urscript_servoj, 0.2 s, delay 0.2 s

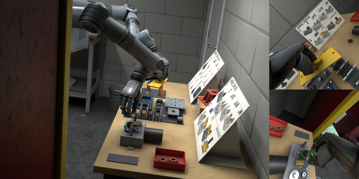R joints 93 43 -111 87 -90 92 -19, 491 -182 980, -1 -3 -100, -21 -98 3, 28, tips 17 19 124, 25 65 125, 6 63 125, -13 42 57. L joints 50 84 -72 136 33 -59 80, 506 192 1045, 0 0 -100, -100 5 0, 7, tips 17 -34 123, 24 -58 125, 6 -57 124, -14 -43 56. Torso joints 773. Base. Camera 928 -1528 1534, -29 91 -30, 94 33 10
servoj([1.6207, 0.7579, -1.9432, 1.5141, -1.5670, 1.6058, -0.3308]) # right
rq_move(180) # right
set_thumb([0.017, 0.019, 0.124]) # right
set_index([0.025, 0.065, 0.125]) # right
set_middle([0.006, 0.063, 0.125]) # right
set_ring([-0.013, 0.042, 0.057]) # right
servoj([0.8664, 1.4628, -1.2583, 2.3775, 0.5795, -1.0382, 1.4047]) # left
rq_move(236) # left
set_thumb([0.017, -0.034, 0.123]) # left
set_index([0.024, -0.058, 0.125]) # left
set_middle([0.006, -0.057, 0.124]) # left
set_ring([-0.014, -0.043, 0.056]) # left
set_torso([0.773])
set_base([0.000, 0.000, 0.0000])

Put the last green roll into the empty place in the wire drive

servoj([1.5365, 0.5939, -1.8828, 1.3231, -1.4222, 1.6678, -0.1171]) # right
rq_move(219) # right
set_thumb([0.019, 0.041, 0.119]) # right
set_index([0.024, 0.054, 0.122]) # right
set_middle([0.006, 0.053, 0.120]) # right
set_ring([-0.013, 0.041, 0.058]) # right
servoj([0.8676, 1.4604, -1.2583, 2.3803, 0.5781, -1.0433, 1.4069]) # left
rq_move(255) # left
set_thumb([0.024, -0.073, 0.102]) # left
set_index([0.022, -0.034, 0.114]) # left
set_middle([0.006, -0.039, 0.114]) # left
set_ring([-0.013, -0.043, 0.056]) # left
